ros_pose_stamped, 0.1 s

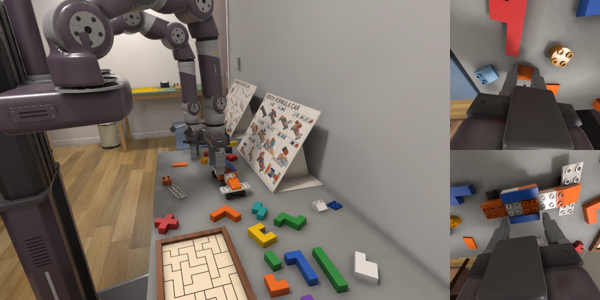R 390 -73 77, -1 0 -100, -11 -99 0, 71. L 401 205 13, 0 0 -100, -50 -87 0, 31. Base. Camera 92 -806 447, 38 85 -37, 91 -42 -3
right_pose: {position: {x: 0.3895, y: -0.0731, z: 0.0765}, orientation: {x: 0.998, y: -0.056, z: -0.004, w: 0.001}}
right_gripper: {position: 0.0711}
left_pose: {position: {x: 0.4006, y: 0.2053, z: 0.0125}, orientation: {x: 0.966, y: -0.257, z: -0.001, w: 0.002}}
left_gripper: {position: 0.0309}
base: {forward: 0.0000, left: 0.0000, turn_left: 0.000}

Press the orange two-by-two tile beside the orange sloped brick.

right_pose: {position: {x: 0.3930, y: -0.0734, z: 0.0808}, orientation: {x: 0.998, y: -0.055, z: -0.004, w: 0.002}}
right_gripper: {position: 0.0311}
left_pose: {position: {x: 0.4006, y: 0.2053, z: 0.0124}, orientation: {x: 0.966, y: -0.257, z: 0.000, w: 0.002}}
left_gripper: {position: 0.0000}
base: {forward: 0.0000, left: -0.0002, turn_left: 0.000}
